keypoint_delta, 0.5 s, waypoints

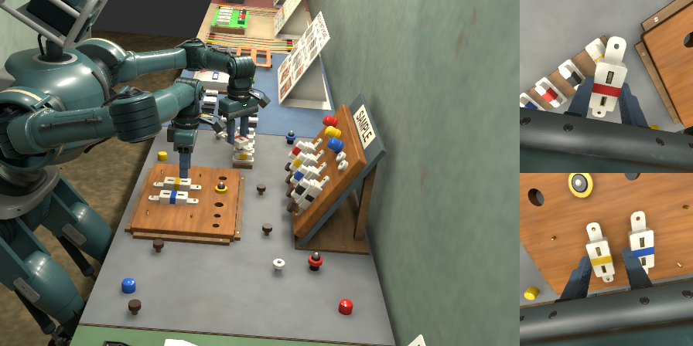R -132 709 1354, 0 100 0, -1 0 -100, 44. L -8 711 1572, 1 100 0, -74 1 -68, 35. Base. Camera 1595, 4 46 89, 100 -8 0

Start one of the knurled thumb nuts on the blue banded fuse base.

R595499436499500494499500503 L402502426533499518463501481 B500500500
